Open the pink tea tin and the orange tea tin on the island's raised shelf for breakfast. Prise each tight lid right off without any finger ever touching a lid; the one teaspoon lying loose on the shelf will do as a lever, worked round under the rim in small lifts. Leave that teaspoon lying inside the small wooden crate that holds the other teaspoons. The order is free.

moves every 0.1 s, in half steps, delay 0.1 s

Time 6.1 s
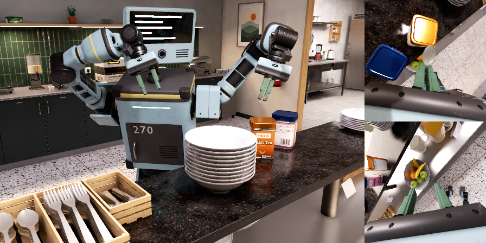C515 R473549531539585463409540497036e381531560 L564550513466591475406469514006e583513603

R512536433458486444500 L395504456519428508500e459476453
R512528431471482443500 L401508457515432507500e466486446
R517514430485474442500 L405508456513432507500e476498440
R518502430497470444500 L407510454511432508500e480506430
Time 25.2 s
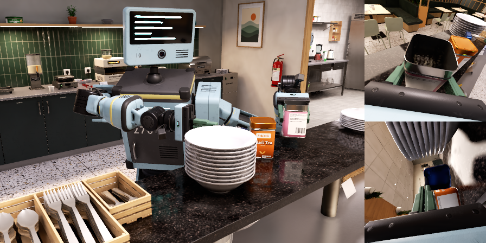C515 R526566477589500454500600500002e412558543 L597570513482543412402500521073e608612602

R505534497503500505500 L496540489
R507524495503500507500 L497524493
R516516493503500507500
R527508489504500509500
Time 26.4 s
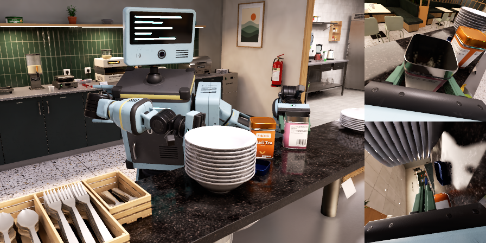C515 R531572474587512452490599506002e419560543 L597579510482543412402500520079e605617605

R428466524498488489500 L499500506
R436476513495484485500 L504496519
R442484504493482482500 L509490537
R442488502493484482500 L512486549
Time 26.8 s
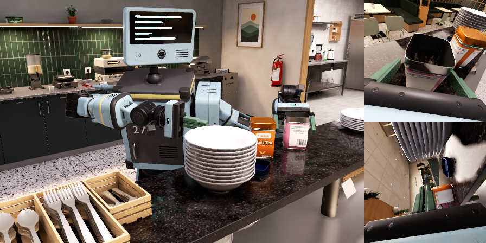C515 R516564479591505459496600503002e401566542 L598578513482543412402500520110e605618605

R432488504492482478500 L508478561
R420488504491476474500 L501470574502500498500
R412490502490474471500 L467466569509498498500
R418490503489476473500 L420462553515496497500
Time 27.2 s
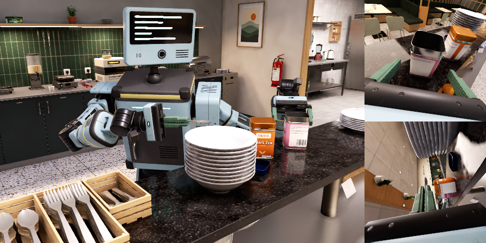C515 R501561480596488473512599499002e396596543 L599573526482543412402500520110e604619607

R444494503493484482500 L391460533518496500500
R477498501498492491500 L383456513520498502500
R500498500500498498500 L398460471511498504500
L422470423497496505500
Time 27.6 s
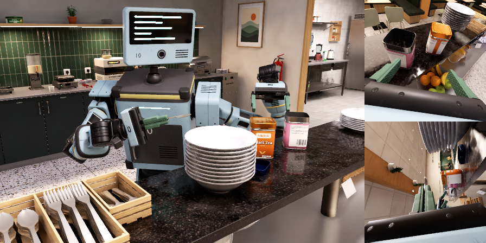C515 R489560480596474486526597496002e397606546 L578564534484554417402499518110e611604602

L452484398483494503500e508444479
R500502500 L476496399476492497500e504470491
L489500432478494496500e501490496
L497500473e500498502
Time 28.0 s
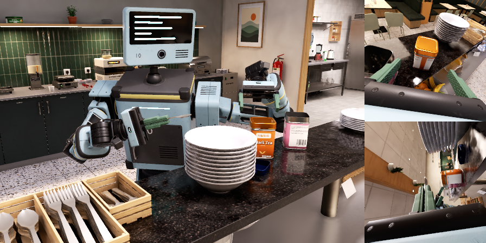C515 R489560480596474485525597496002e397606546 L567560515489547412401499512110e614590597

hold
hold
L497524483
L495546464
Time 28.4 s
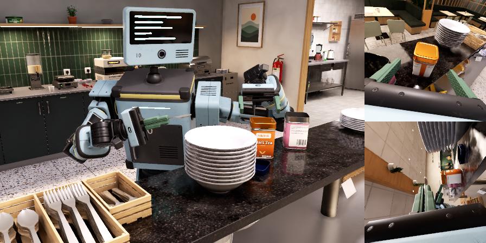C515 R489560480596474485525597496002e397606546 L566560511490543410401501511110e614590597

L495556456
L493554456500502502500
L493544456
L495534454
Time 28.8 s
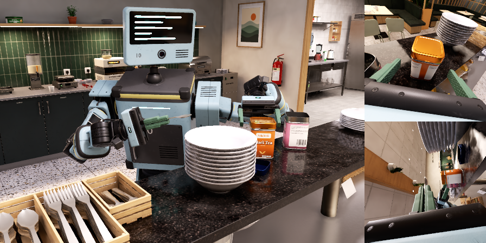C515 R489560480596474485525597496002e397606546 L565571502490543410401500511110e613592598

L493526454
L494520458
L497510475
hold
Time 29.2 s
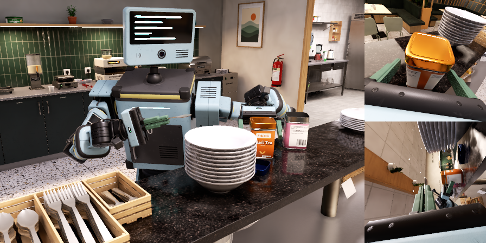C515 R489560480596474485525597496002e397606546 L564577492490543410401500511110e614589595

hold
L500500502500500500460
L500500500500500500460
L500500498500500500460
